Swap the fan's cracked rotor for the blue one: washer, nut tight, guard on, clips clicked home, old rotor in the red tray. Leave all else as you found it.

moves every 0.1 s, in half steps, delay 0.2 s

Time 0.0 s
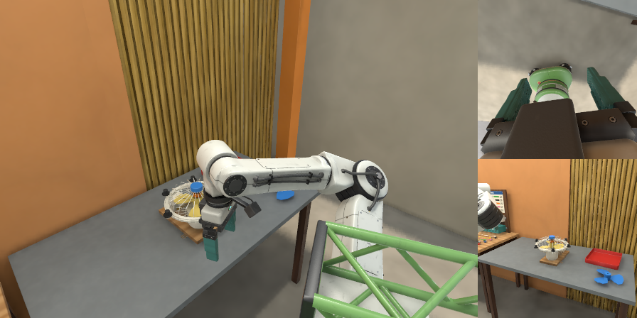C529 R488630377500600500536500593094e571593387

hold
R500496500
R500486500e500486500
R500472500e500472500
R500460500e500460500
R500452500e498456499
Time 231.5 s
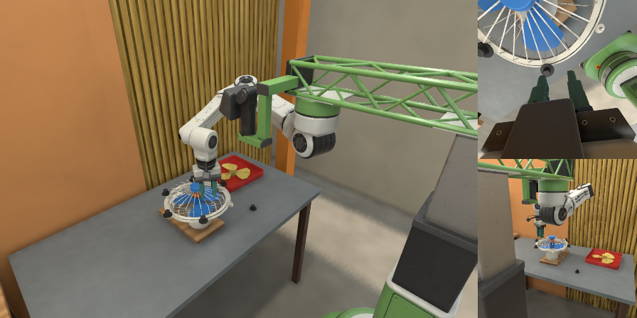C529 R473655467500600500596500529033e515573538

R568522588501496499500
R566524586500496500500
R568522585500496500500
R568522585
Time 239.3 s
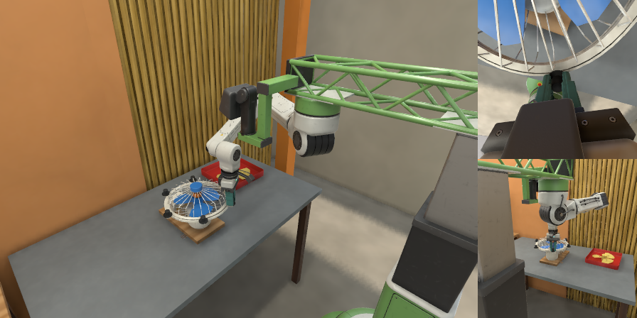C529 R490679482500600500525500597020e529588547

hold
hold
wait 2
R500468500
R503436503500500500540
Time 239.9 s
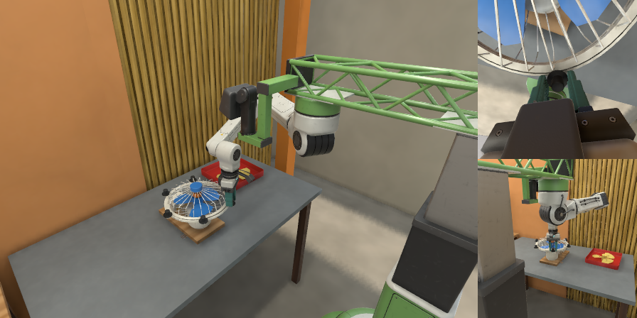C529 R490679482500600500525500597033e529588547

R513428518500500500540
R521436538500500500540
R534452562500500500540
R545468579500500500540
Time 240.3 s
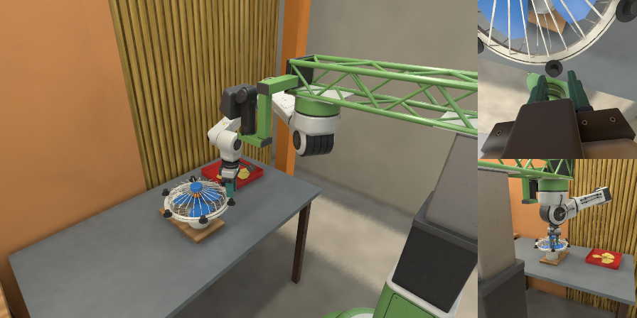C529 R492666486500600500525500597043e538577548

R552478589500500500540
R551478590500500500533
R551476591
R548478585
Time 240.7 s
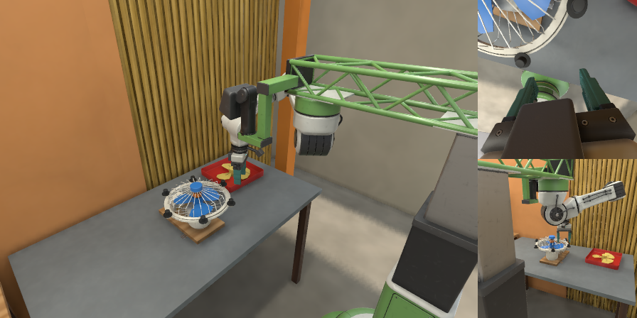C529 R502660504500600500525500597079e565572549

R531486554
hold
hold
hold
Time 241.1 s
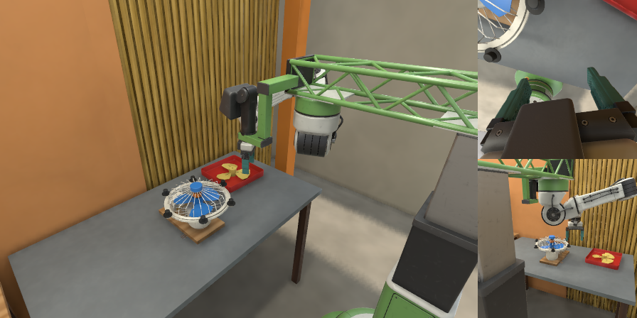C529 R509657515500600500525500597094e580570547

hold
hold
hold
hold
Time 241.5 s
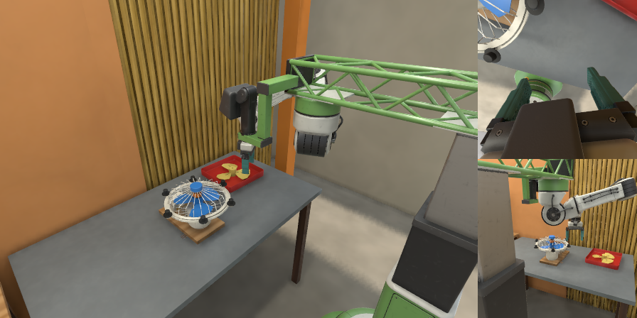C529 R509657515500600500525500597094e580570547

hold
hold
hold
hold
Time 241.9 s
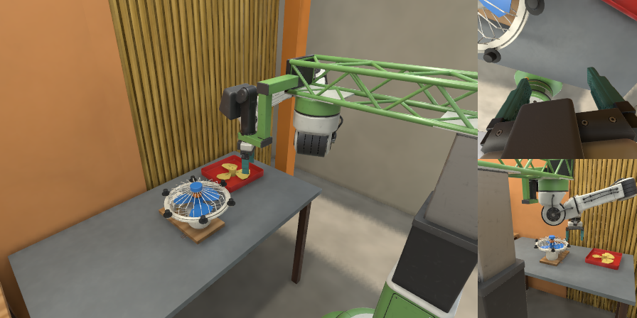C529 R509657515500600500525500597094e580570547

done
